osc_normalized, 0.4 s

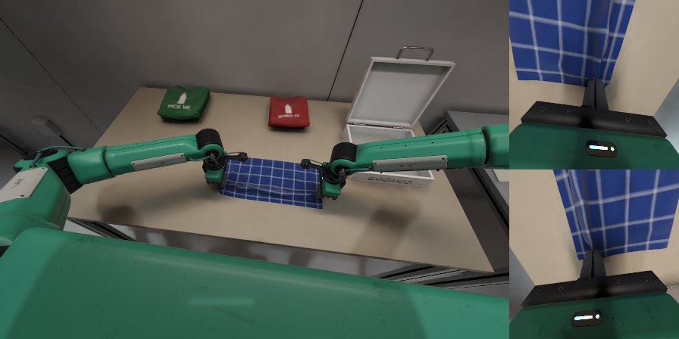R 489 -173 835, 0 6 -100, 100 0 0, 2. L 488 182 835, -1 -5 -100, -100 0 1, 2. Base. Head 8 55. Camera 127 10 1471, 56 8 -82, 14 -99 0

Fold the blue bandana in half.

[-0.008, 0.006, -0.008, -0.004, 0.029, -0.001, 1.00, -0.011, -0.009, -0.012, -0.003, 0.031, -0.001, 1.00, 0.000, 0.000, 0.000, 0.000, 0.000]
